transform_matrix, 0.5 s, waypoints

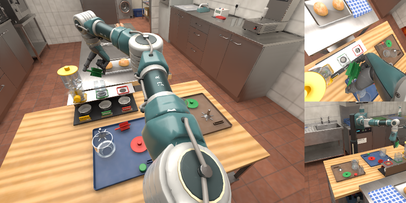R 554 -591 307, 31 42 -85, -41 -75 -52, 60, tips 15 -4 125, 15 97 126, 6 45 62, -10 43 56, -22 41 51. Base. Head -71 42. Camera 80 -86 672, 24 -70 -67, -95 -32 0
matrix: 0.856 -0.410 0.315 0.554 -0.513 -0.746 0.424 -0.591 0.061 -0.524 -0.849 0.307; gripper: 0.060; thumb: 0.015 -0.004 0.125; index: 0.015 0.097 0.126; middle: 0.006 0.045 0.062; ring: -0.010 0.043 0.056; little: -0.022 0.041 0.051
base: 0.000 0.000 0.000
head: -1.242 0.732

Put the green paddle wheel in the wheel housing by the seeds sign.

matrix: 0.975 0.123 0.185 0.573 0.061 -0.949 0.310 -0.610 0.214 -0.291 -0.932 0.282; gripper: 0.045; thumb: 0.015 0.006 0.126; index: 0.015 0.086 0.128; ring: -0.011 0.043 0.056; little: -0.021 0.041 0.051
head: -1.240 0.732
